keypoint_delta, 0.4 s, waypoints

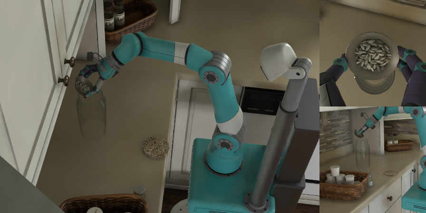R -198 1288 1216, -73 66 -19, -25 0 97, 65, tips 0 -42 122, 10 40 123, -10 36 123. Camera 1533, 3 75 66, 100 -4 0

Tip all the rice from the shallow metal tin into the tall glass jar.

R505522501469461509478461481t500509500i500492500m500491499
